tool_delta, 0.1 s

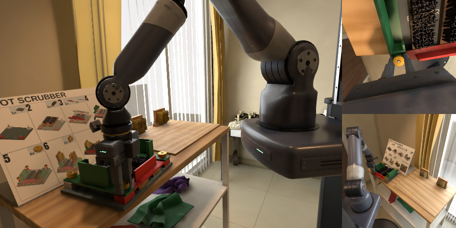R -130 262 466, 0 100 0, 34 0 94, 27. Base. Camera 314, -1 20 98, 100 6 0

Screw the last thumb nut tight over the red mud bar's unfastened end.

R500500500500500551473 B500500500
